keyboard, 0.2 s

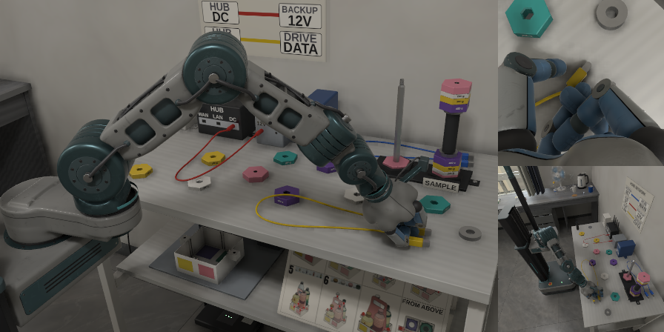R 291 632 860, 53 81 24, -32 46 -83, 2, tips 0 -39 157, -23 0 92, 0 -17 120, 5 0 146. Base. Camera 1442, -3 47 88, 100 7 0

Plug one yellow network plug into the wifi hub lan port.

> f6 x2
